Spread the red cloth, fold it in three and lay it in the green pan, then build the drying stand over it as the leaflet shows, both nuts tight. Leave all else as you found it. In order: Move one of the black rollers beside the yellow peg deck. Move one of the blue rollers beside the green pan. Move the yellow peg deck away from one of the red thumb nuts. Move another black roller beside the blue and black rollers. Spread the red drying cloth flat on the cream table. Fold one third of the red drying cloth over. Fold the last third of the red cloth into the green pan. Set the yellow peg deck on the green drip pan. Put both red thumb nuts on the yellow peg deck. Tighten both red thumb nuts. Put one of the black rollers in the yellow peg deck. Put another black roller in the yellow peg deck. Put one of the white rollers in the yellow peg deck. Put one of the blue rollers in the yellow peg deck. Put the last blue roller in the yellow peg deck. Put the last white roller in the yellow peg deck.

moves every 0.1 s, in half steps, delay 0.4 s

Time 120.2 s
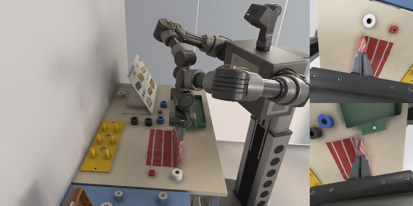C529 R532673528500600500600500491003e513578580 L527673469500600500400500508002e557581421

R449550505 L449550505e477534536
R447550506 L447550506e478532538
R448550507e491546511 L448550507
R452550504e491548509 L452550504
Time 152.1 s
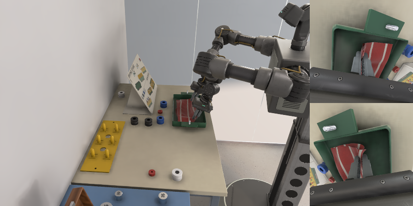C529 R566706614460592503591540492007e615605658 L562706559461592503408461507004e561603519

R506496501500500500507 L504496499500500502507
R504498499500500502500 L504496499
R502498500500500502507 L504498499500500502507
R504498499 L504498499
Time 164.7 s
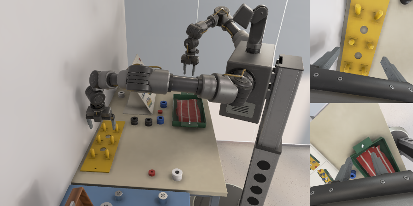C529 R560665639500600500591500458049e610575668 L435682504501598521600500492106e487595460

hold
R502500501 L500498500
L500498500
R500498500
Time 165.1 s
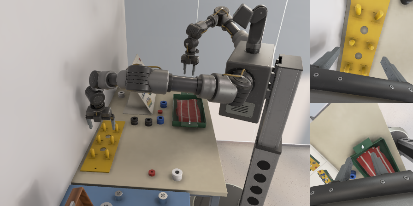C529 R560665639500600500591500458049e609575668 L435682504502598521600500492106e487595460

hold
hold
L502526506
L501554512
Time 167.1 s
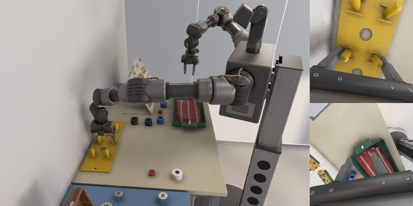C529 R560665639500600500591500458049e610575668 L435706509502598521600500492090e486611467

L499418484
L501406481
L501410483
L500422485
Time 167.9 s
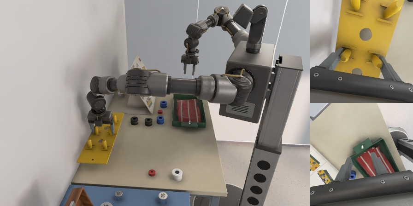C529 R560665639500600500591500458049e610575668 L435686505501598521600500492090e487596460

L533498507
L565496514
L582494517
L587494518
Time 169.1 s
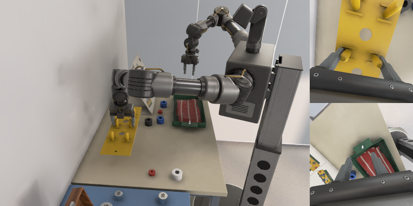C529 R560665639500600500591500458049e610575668 L468682513501598520599502485090e490592446

L569498557
L569496557500502500500
L568496555501490496500
L568498555501486496500e500494565
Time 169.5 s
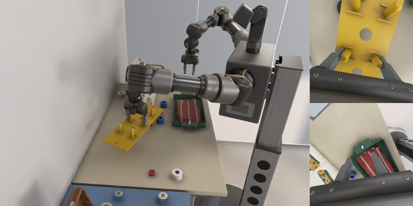C529 R560665639500600500591500458049e610575668 L483682524501598521583510445090e489589454

L569498557501484496500
L569496557499486498500
L571496556499486496500
L570496559501486496500
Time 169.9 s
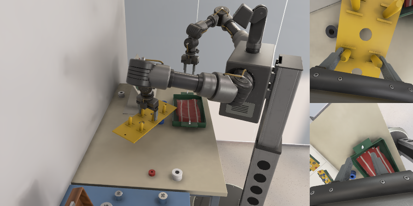C529 R560665639500600500591500458049e610575668 L495682534502598521585510447090e488589466

L569498557501486496500
L569498557501486498500
L569498557499486496500
L569496557499486496500e531496585
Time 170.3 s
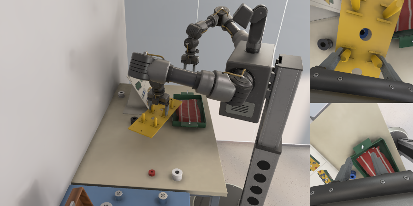C529 R560665639500600500591500458049e609575668 L510682547502598520590507458090e489588482

L569496557501486498500e535494582
L569496557501486498500
L568496555501486496500
L568498555501486496500
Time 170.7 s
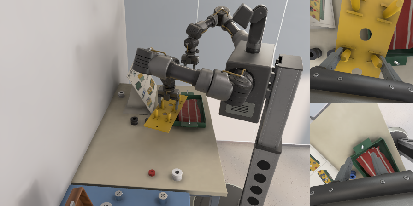C529 R560665639500600500591500458049e609575668 L524682559502598520595505468090e494589500

L569496557501486496500
L570498559501486496500
L563502558499486498500
L555512559499490498500
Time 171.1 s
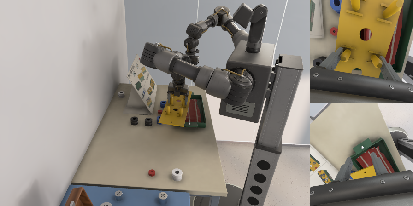C529 R560665639500600500591500458049e609575668 L538682571502598521598503479090e502589516

L534524544
L512534528502500499500
L501524510
L498508501
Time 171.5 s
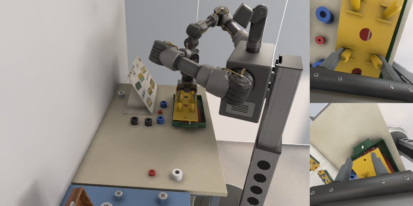C529 R560665639500600500591500458049e609575668 L552683584502598520600500490090e513592531

hold
hold
L500504500500498500500
L499512498
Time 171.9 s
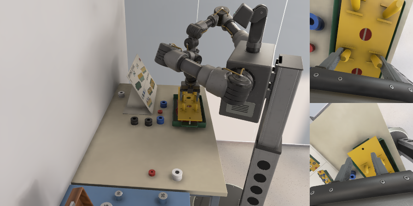C529 R560666639500600500591500458049e609575668 L555689589502598521600500491090e515596534

L499518498
L499516498
L500514500
L502512499
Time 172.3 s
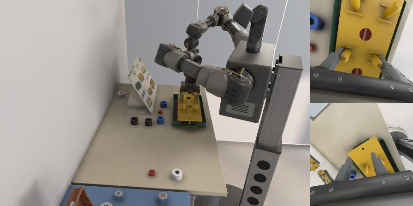C529 R560665639500600500591500458049e609575668 L555690589502598521600500492090e515598534

L502508499
hold
hold
L499496498
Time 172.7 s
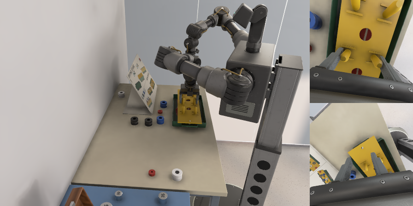C529 R560665639500600500591500458049e609575668 L555694589502598521600500492090e515601534

R496502495 L499498498
R481510477500492500500 L499508498
R460518456500480500500 L500518500500498500514e509506508
R439526437500470500500 L499514498e503504503
R427534424500464500500 L499500498500500500500
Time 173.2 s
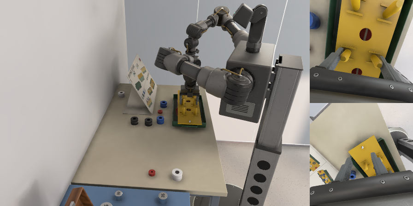C529 R560665639500600500591500458049e609575668 L555694589502598521600500492090e515601534

R423536416501462502500 L498468499
R422536415501460502500 L497440497500498500500
R424536414500460500500e402518431 L493424483499486498500
R423536414498460501500e406520422 L485430463496470495500
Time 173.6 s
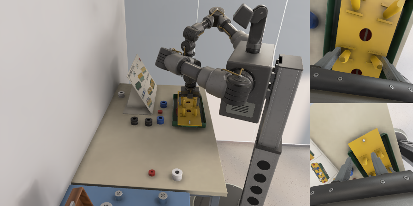C529 R551670629501600500596499473049e592576661 L555697589502598521600500492104e516602535

R421536415499462502500 L464454429495444489500
R421536415501462502500 L448480403494420485500
R423538416500462500500 L442492388491408484500
R424536418500462500500 L441494384491404484460e439496407
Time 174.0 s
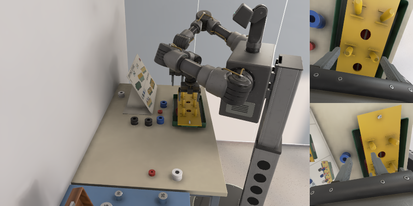C529 R535678612501600500600499501049e571580646 L554685587501598521600499499104e513592531

R438528433501468502500 L442494384491404484460e443492398
R454520449499476502500 L443494384492406486460e449492392
R476510474499486502500 L444498383492408488462
R491504492 L446502380491410490500
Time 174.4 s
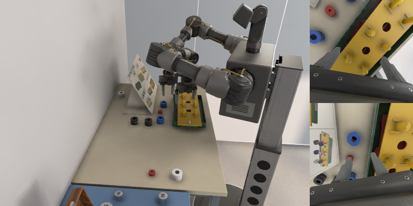C529 R516687592501600500595499532049e555587628 L542680564501599516579489561100e500591513

L447504378491414490500e475480382
L449506377491420492500e482476376
L453510376494424493500e489490370
L455514378494428493500e496506366
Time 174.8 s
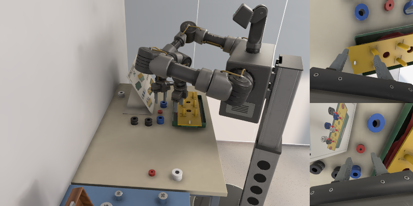C529 R510690585500600500590500543049e551589620 L530679539501599512523488597048e491590490

L455516376494432495500
L457516377494434495500
L457518377494434495500
L458516379493434498500
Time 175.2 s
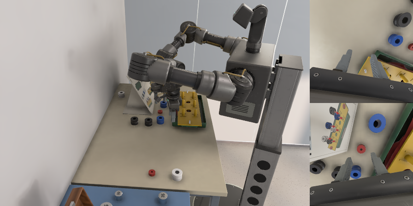C529 R510690585500600500590500543049e551589620 L520681514500600508467493594048e488588462

L458516379493434498500e551520364
L456516380496436499500e564522372
L456516380496436499500e572528378
L458516381494436500500e572530397
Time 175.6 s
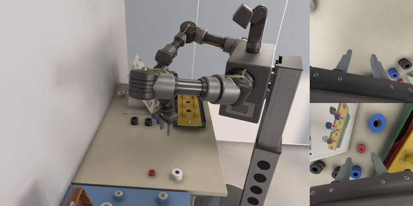C529 R510690585500600500590500543049e551589620 L511685488500600505427497568048e494594431

L466514400494446500500
L473510423496458501500
L483504457498476501500
hold
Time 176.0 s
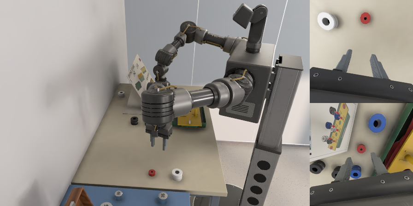C529 R510690585500600500590500543049e551589620 L503688465500600502406500533048e509599405

hold
hold
hold
hold
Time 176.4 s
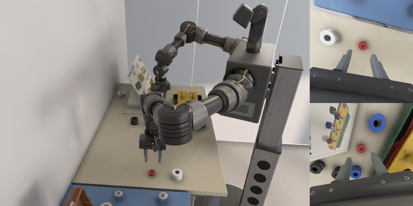C529 R510690585500600500590500543049e551589620 L499689451500600501400500507048e516602397

L500500500
hold
L499500502
hold
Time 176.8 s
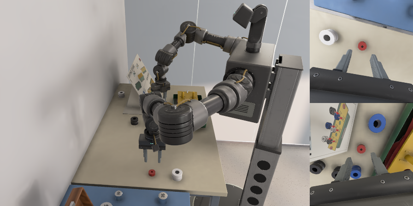C529 R510690585500600500590500543049e551589620 L499689452500600500400500508048e516602397

hold
hold
R500532500 L498532501
R500562500 L496564501
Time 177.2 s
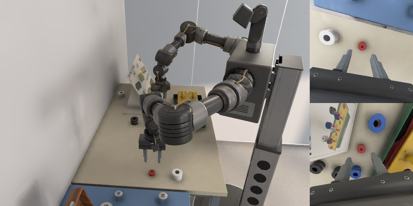C529 R510690585500600500590500543049e551589620 L498689452500600500400500508048e515602398

R500572500 L496574499
R498564501 L496564499
R501558502 L498556501
R502550501 L502550499
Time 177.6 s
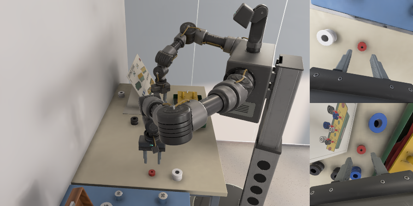C529 R510696585500600500590500543049e550594620 L498696452500600500400500508048e514604399

R502530499 L502532499
hold
R500500500
R502500499500500500460 L502498499498502501460
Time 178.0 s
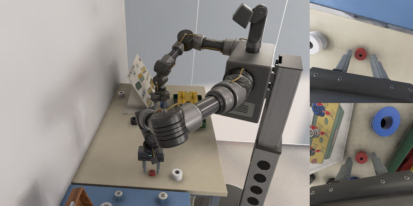C529 R510709585500600500590500543049e548603618 L498709452500600500400500508048e511609401

R502500501500500500460 L502498499498502501460
R501500502500500500460 L501500502500500500460
R498500501500500500466 L501500502500500500462
hold
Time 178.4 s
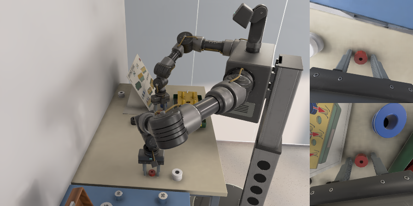C529 R510710585500600500590500543049e548604618 L498710452500600500400500508048e511610402

hold
R502494499 L500496500
R502474499 L500476500
R501452502 L500452500
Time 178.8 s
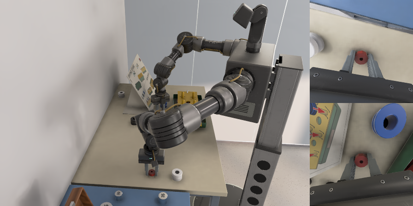C529 R510710585500600500590500543030e548604618 L498710452500600499400500509031e511609402

R501436502 L502436499
R502430499 L502430499
R500432500 L500434500500498500500
R500444500 L500444500
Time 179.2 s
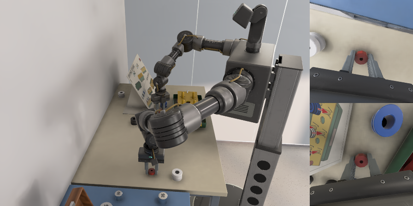C529 R510705585500600500590500543030e549600619 L497705452500600499400500509031e512608401

R500466500 L500466500
hold
hold
hold
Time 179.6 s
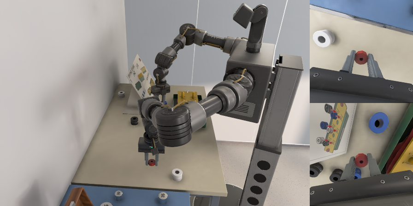C529 R510691585500600500590500543030e551591620 L498691452499600500400499508031e515604398

hold
hold
R500500500
hold
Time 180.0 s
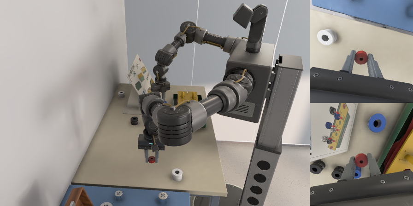C529 R510690585500600500590500543030e551589620 L498690452500600500400500508031e515603398

hold
R522494525 L503498532
R548486548 L507494567
R564482569 L513490599
R571480579 L516490618500502500500e424462610
R573478578e562470575 L524492624e425456628
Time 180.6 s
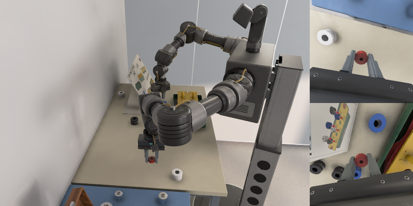C529 R511689586500600500590500543030e552589622 L498690454500600500400500508031e513603399

R574478574e565470570 L533492618e437464631
R574478572 L550494610502502499500e449478636
R575478576 L560496605502504499500
R575484576499502498500 L573496599
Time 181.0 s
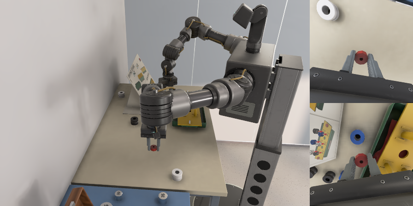C529 R525685602499600500590501543030e563584639 L501688477499600499400499509031e498596422

R575492578499504498500 L581498597500504500500
R575508576502508499500 L586500591499506498500
R572522573502510499500e581534562 L585500590499506498500e507492658
R562530561500512500500e572544554 L584500588502504499500e523490654
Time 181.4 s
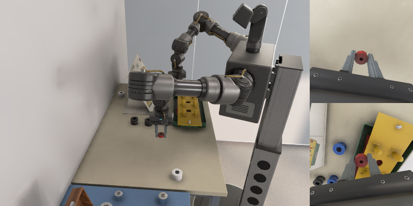C529 R543681619500600499591500542030e579579653 L515687502499600500401499510031e488592451

R550530550500510500500 L584500588502504499500
R530518531 L587500589500504500500
R511506509502502499500 L581500584500504500500
L569500571502504499500
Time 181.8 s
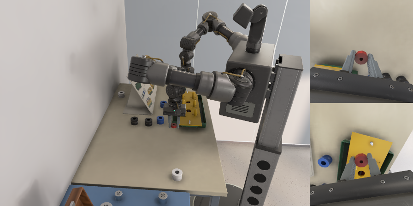C529 R556686633500600500594500535030e596585666 L533688521499600500401499514031e489591484

L551500554501504498500
L529500529
L511500509
hold
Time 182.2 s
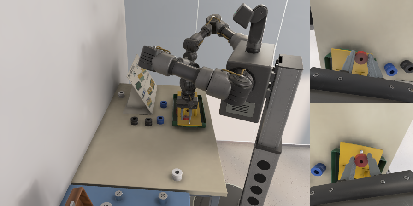C529 R559687636500600500594500534030e600587669 L547688536499600499401499517031e499591512

hold
hold
hold
R500518500e500522506 L498516501501500502500
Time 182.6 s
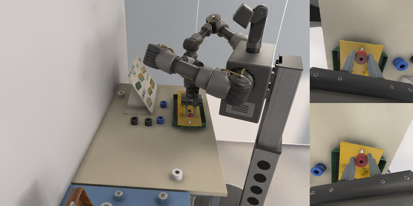C529 R559687636500600500594500534030e600587669 L551688540500600500402500518031e502592516

R500534500e496542507 L498532501
R500536500e498540509 L498534501
R498526501498500501500e499524504 L498524501
R499520498 L500520500
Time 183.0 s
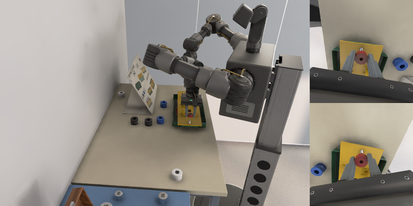C529 R559689635500600500594500534030e600589669 L551690540500600500402500518031e502593517

R501516498 L502516499
R499516498 L502518499
hold
hold
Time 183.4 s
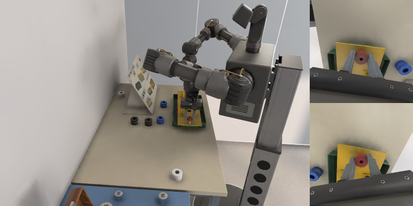C529 R559695635500600500594500534030e599594670 L550694540499600500402499518031e502598518

hold
hold
hold
L502512499
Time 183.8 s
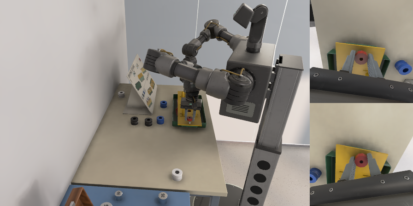C529 R559696636500600500594500534030e599596670 L551694540499600500402499518031e502598518

L501508498
L499508498
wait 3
L501508498
hold
hold
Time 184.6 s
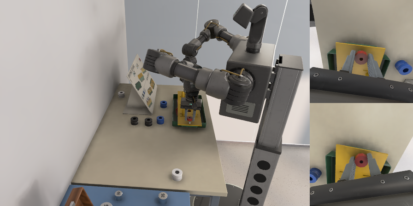C529 R559696636500600500594500534030e599596670 L551694540499600500402499518031e502598517

L504508499
L502508499
hold
hold
L500508500
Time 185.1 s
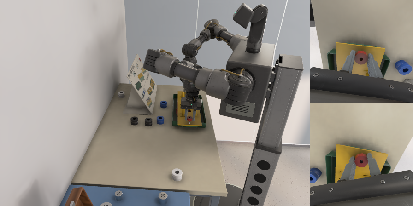C529 R559696636500600500594500534030e599596670 L551694540499600500402499518031e502598518

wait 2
L499508498
hold
L501512498
L501516498
hold
L499518498
hold
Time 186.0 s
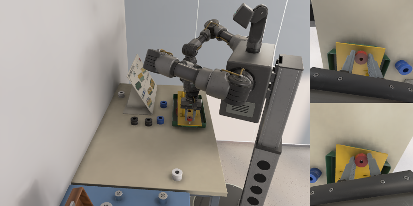C529 R559696636500600500594500534030e599596670 L551694540499600500402499518031e502598518

hold
L499512498
L499508498
L498508499
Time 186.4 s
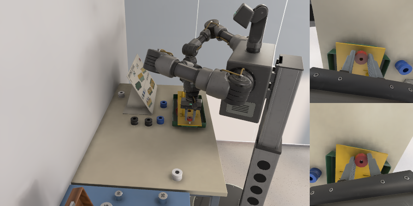C529 R559696636500600500594500534030e599596670 L551694540499600500402499518031e502598517

hold
L497508497
L498508494
L500508494
L503508495
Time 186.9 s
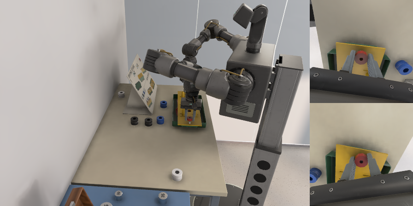C529 R559696636500600500594500534030e599596670 L551694540500600500402500518031e501598517

L503508497
L504508499
L504508501
L503508503
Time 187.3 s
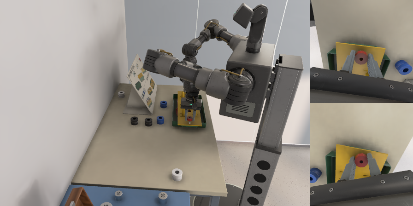C529 R559696636500600499594500534030e599596670 L551694540499600500402499518031e502598518

L501508502
L499508502
L496508501
L496508499
